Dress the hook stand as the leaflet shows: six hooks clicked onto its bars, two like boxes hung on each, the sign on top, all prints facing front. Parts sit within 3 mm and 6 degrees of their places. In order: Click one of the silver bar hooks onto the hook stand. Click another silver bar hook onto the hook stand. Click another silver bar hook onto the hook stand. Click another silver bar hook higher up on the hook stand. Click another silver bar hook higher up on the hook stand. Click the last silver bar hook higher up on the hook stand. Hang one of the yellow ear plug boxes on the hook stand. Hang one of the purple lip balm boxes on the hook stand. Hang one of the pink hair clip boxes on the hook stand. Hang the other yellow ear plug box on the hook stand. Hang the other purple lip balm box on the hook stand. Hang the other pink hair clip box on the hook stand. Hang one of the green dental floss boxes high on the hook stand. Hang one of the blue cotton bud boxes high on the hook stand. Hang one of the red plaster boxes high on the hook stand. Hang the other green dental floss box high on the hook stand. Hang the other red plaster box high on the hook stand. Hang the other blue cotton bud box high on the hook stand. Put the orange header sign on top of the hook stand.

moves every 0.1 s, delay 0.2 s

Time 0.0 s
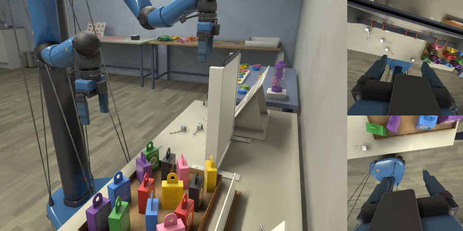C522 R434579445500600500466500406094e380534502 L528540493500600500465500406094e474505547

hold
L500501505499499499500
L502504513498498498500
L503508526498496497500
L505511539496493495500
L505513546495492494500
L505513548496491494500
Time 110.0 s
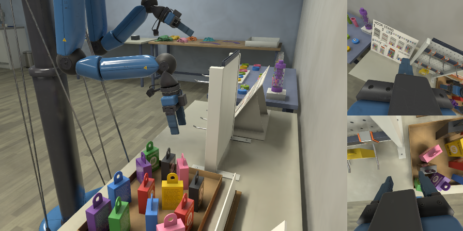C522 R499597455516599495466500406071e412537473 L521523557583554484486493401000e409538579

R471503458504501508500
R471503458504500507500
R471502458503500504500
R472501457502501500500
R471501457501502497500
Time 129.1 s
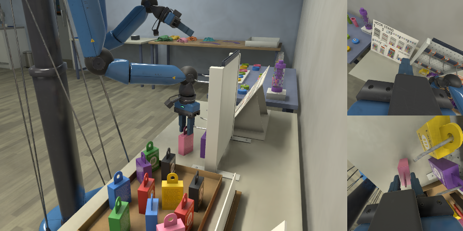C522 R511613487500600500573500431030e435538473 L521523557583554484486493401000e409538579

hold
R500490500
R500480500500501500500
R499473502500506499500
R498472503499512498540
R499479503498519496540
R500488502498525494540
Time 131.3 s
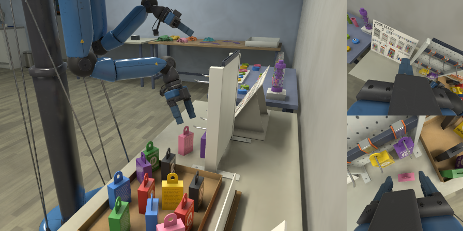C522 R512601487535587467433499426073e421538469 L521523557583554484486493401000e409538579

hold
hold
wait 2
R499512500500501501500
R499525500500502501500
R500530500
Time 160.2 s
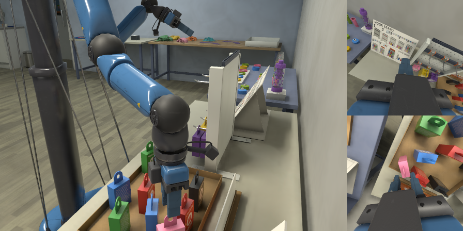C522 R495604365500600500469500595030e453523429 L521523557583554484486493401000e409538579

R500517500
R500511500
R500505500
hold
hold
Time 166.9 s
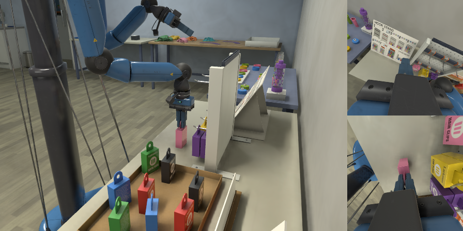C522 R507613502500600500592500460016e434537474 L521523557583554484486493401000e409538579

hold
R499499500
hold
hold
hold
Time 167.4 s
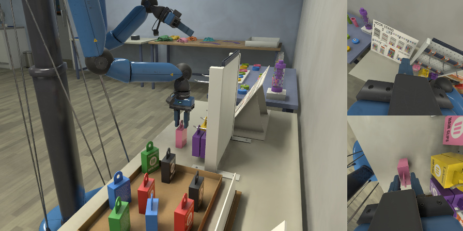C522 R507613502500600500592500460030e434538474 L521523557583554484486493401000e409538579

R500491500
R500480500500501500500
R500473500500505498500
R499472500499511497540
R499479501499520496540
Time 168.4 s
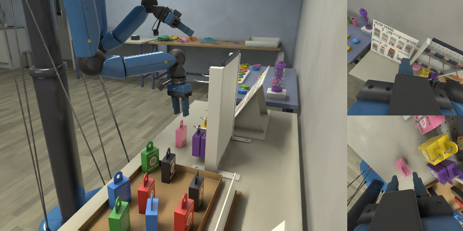C522 R507600503512599496560490421056e427538472 L521523557583554484486493401000e409538579

R500498500503528490500
R500499500503527489500
R501499500503527489500
R501499499504527488500
R500500499504526487500
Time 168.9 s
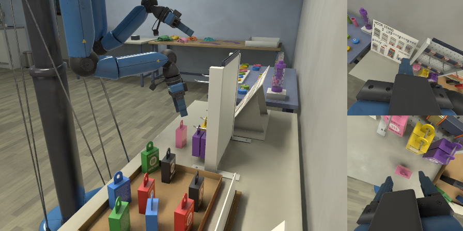C522 R507599503526596490515486402072e423538469 L521523557583554484486493401000e409538579

R500502499504524487500
R500504499504521488500
R501505499504517489500
R500506500503511492500
R500507500502506495500
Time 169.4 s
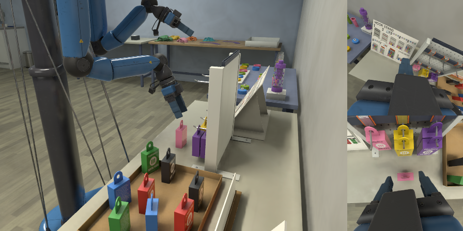C522 R508600502542589482468495405072e419538466 L521523557583554484486493401000e409538579

R500504499501503498500
hold
hold
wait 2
R500512500500501500500
R499525501500502500500
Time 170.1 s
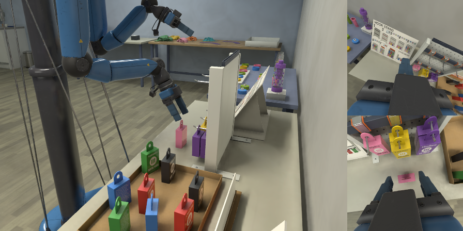C522 R508602502546587480460500408072e418538466 L521523557583554484486493401000e409538579

R499531501
R500530500
R500524500
R499516500
R500508501
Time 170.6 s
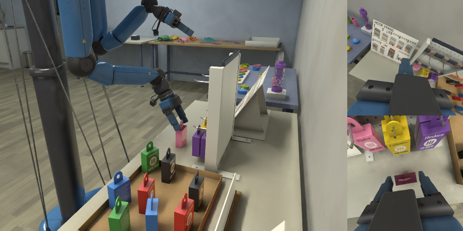C522 R508614502545587479458500409072e421538468 L521523557583554484486493401000e409538579

hold
hold
R499500500500501500482
hold
hold
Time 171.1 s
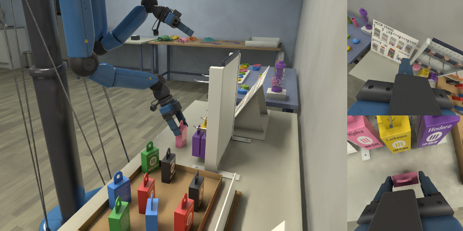C522 R508619502546587479458500409072e423538469 L521523557583554484486493401000e409538579

hold
hold
hold
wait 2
R500491500
R500482501
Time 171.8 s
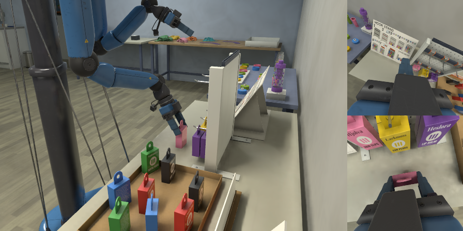C522 R507619502545587479458500409061e423538469 L521523557583554484486493401000e409538579

R504478505
R510477511
R521480521500499500500
R530485529
R533490529500499500500
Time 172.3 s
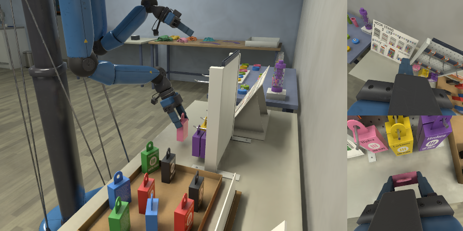C522 R509610505545587479458500409061e423538469 L521523557583554484486493401000e409538579

R532493525500498500500
R529499513
R524503502
R517504497
R511503496
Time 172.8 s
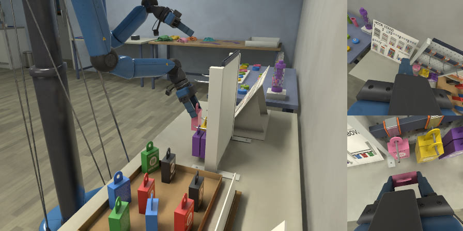C522 R527606517546587480460500408061e438537481 L521523557583554484486493401000e409538579

hold
R501500499
hold
hold
hold
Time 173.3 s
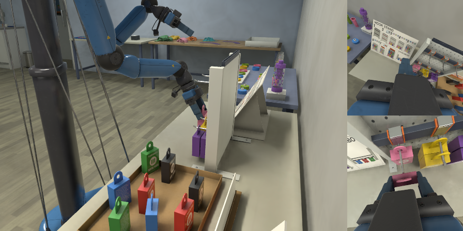C522 R532607516546587480460500408061e442536483 L521523557583554484486493401000e409538579

R506503497500501500500
R513506494500502500500
R517506493
R517506493
R513505495
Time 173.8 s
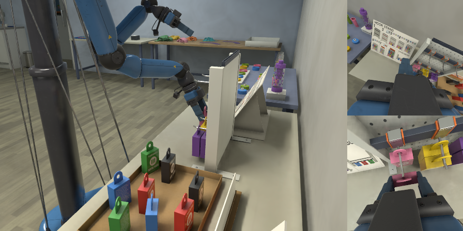C522 R536609514546587479458500409061e446535484 L521523557583554484486493401000e409538579

R507503496500500500510
R503501498
hold
R500500500
hold
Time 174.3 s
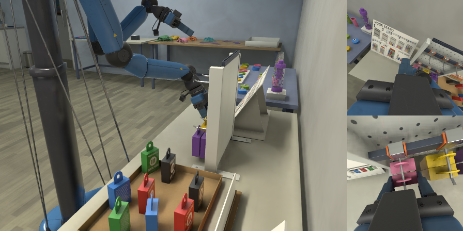C522 R541611512546587479458500409061e449534485 L521523557583554484486493401000e409538579

hold
hold
hold
R494495502
R488489504
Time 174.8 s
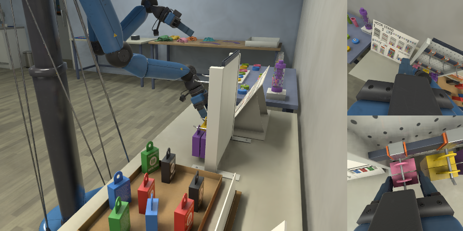C522 R541611512546587479458500409071e449533485 L521523557583554484486493401000e409538579

R484486505
R481486503500499501500
R479490497500498504500
R478495490499497507500
R478498484500496507500
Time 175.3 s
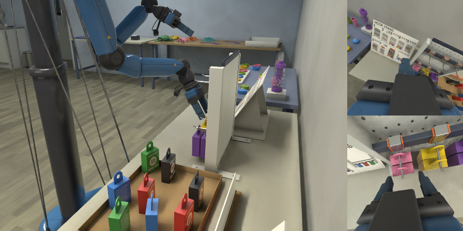C522 R533605514545587480460500409071e443535483 L521523557583554484486493401000e409538579

R478499481501496507500
R476499472501496508500
R475499463502496509500
R475499457502496509500
R477499455502496508500
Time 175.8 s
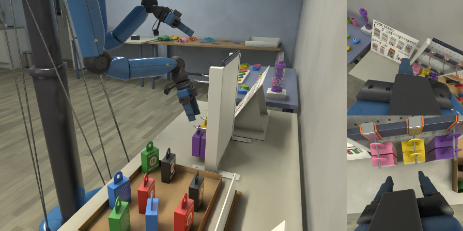C522 R519604500531594485468496405071e429538473 L521523557583554484486493401000e409538579

R479499454503497507500
R480498453502498506500
R480498453502499506500
R481498453502499506500
R481499453501500505500
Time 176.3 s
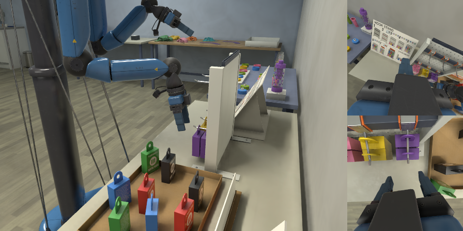C522 R506603475520598492474498404071e416538470 L521523557583554484486493401000e409538579

R480499453501500505500
R480499453502500505500
R481498452503500504500
R480499453503500504500
R480499453502501503500
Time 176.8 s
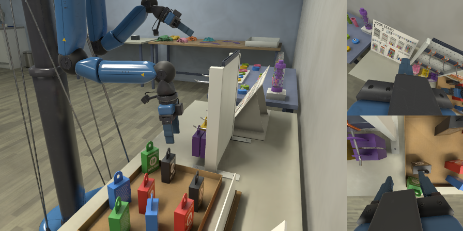C522 R495602449511599498475501403071e413537475 L521523557583554484486493401000e409538579

R480499453501501500500
R479498453501500497500
R479498453500500495500
R479497453498501493500
R479496453497501491500
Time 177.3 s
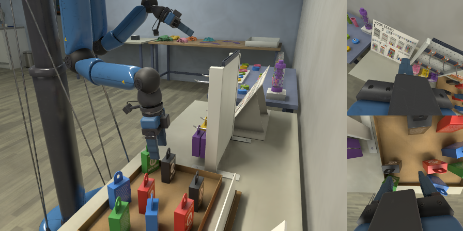C522 R484601424514599503475506403071e418538478 L521523557583554484486493401000e409538579

R479496452496501490500
R479496452495501490500
R479497453495501490500
R479497453495500489500
R479498454494500489500
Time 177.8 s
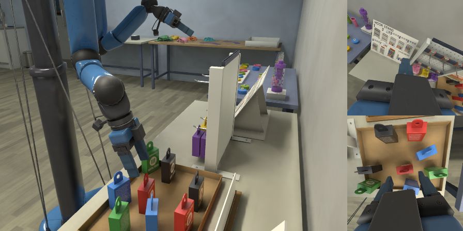C522 R473599401531595497475505403071e422538477 L521523557583554484486493401000e409538579

R482500461494499491500
R486503469495499493500
R491505479497500495500
R495505489498500498500
R497503496
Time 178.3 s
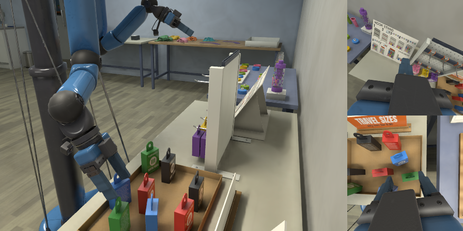C522 R463600379548587489477501403071e426538465 L521523557583554484486493401000e409538579

R499501500500500500500
hold
hold
hold
R501512500
R502524500
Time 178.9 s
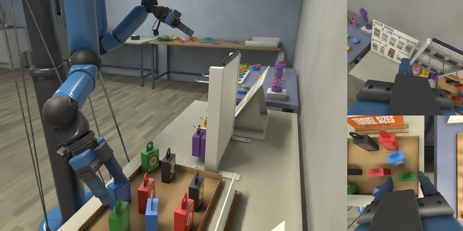C522 R462601378549587489477500403071e426538464 L521523557583554484486493401000e409538579

R502530500
R501531499
R500525500
R500516500
R500508500
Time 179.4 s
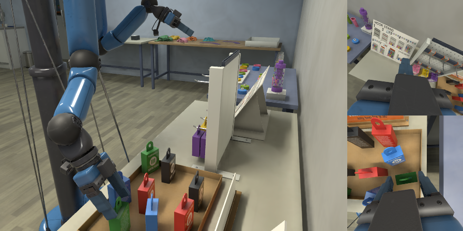C522 R463615378549587489477500403071e426537460 L521523557583554484486493401000e409538579

hold
hold
R500499500500500500484
hold
R500500500
hold
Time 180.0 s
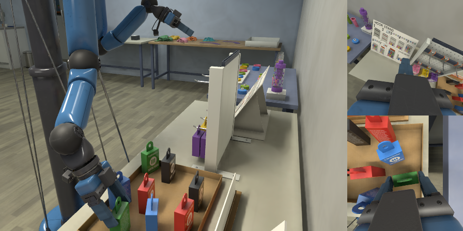C522 R463618378549587489477500403071e426537459 L521523557583554484486493401000e409538579

hold
hold
hold
hold
R500491500
R501481500
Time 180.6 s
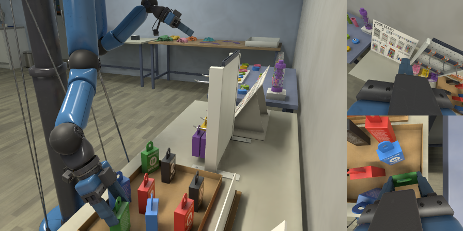C522 R463618378549587488477500403060e426537459 L521523557583554484486493401000e409538579

R504471502499500501500
R508464505498501501500
R513460511498503502500
R517458516497505503500
R519459520497505504500
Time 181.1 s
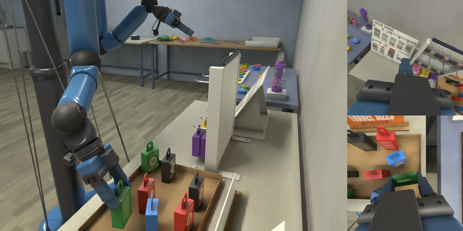C522 R466601381546588485475497403060e426538467 L521523557583554485486493401000e409538579

R520461523498505504500
R520466529500505505500
R520472535503504506500
R519479540506504507500
R518484544508503508500
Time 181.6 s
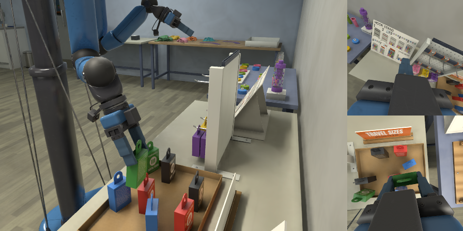C522 R476583393537591479467492406060e422538477 L521523557583554485486493401000e409538579

R518486546508503509500
R517487547507503509500
R516488547505503507500
R516489547503503506500
R515489547501503504500
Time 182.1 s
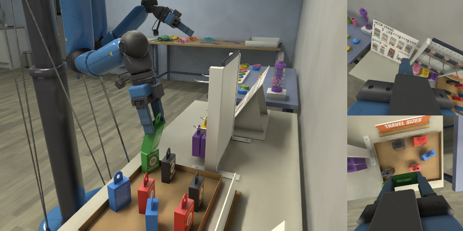C522 R487574420520597489460497408060e417537478 L521523557583554485486493401000e409538579

R515488547500502501500
R515488547498501497500
R515489547497501495500
R515489548497500492500
R515488548497498490500
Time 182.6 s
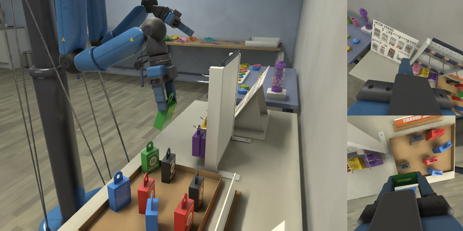C522 R495567446519597485456494410060e411537475 L521523557583554485486493401000e409538579

R516488548497497489500
R517489547498497488500
R518490542499497488500
R519493534499498490500
R522499520499499493500
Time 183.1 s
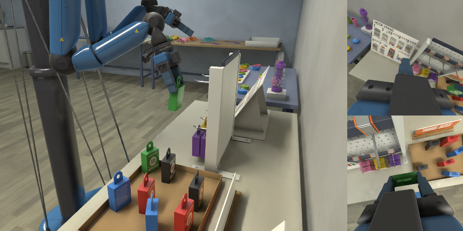C522 R504561471539590480459498409060e408536467 L521523557583554485486493401000e409538579

R523503507500499496500
R518504499500499498500
R511504496
R505502498
hold
